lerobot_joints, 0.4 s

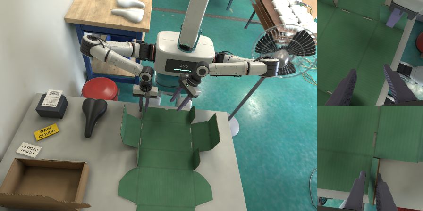R joints 131 55 -119 140 -79 75 79, 326 -202 845, 16 0 -99, 0 -100 0, 20. L joints 129 25 -100 129 -74 58 44, 318 -22 915, 22 -33 -92, -85 -52 -2, 60. Torso joints 216. Base. Camera 952 -205 1781, -58 8 -81, -3 99 12
{"right_j1.pos": 131.0, "right_j2.pos": 54.7, "right_j3.pos": -118.6, "right_j4.pos": 140.0, "right_j5.pos": -79.5, "right_j6.pos": 75.5, "right_j7.pos": 79.3, "right_grip.pos": 15, "left_j1.pos": 129.4, "left_j2.pos": 25.4, "left_j3.pos": -100.3, "left_j4.pos": 129.1, "left_j5.pos": -74.3, "left_j6.pos": 57.6, "left_j7.pos": 44.3, "left_grip.pos": 47, "t1.pos": 216.1, "forward.pos": 0.0, "left.pos": 0.0, "turn_left.pos": 0.0}

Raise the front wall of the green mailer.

{"right_j1.pos": 131.1, "right_j2.pos": 54.7, "right_j3.pos": -118.5, "right_j4.pos": 139.9, "right_j5.pos": -79.3, "right_j6.pos": 75.6, "right_j7.pos": 79.2, "right_grip.pos": 0, "left_j1.pos": 129.6, "left_j2.pos": 24.0, "left_j3.pos": -100.4, "left_j4.pos": 129.9, "left_j5.pos": -77.3, "left_j6.pos": 56.1, "left_j7.pos": 41.2, "left_grip.pos": 47, "t1.pos": 216.1, "forward.pos": 0.0, "left.pos": 0.0, "turn_left.pos": 0.0}
